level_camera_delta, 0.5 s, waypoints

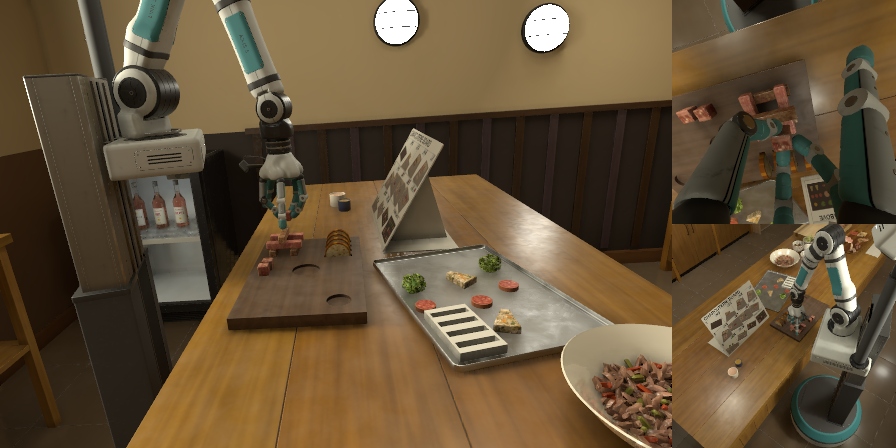R -143 282 1009, 0 100 1, 94 -1 34, 20, tips 0 -17 146, 98 -32 141, 10 14 145, -12 15 146, -90 -29 145. Base. Camera 402, -2 30 95, 100 7 0

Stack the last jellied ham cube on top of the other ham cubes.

R471505392498501501486t500506497i501500500m496498498r506493496l500500500 B500500500
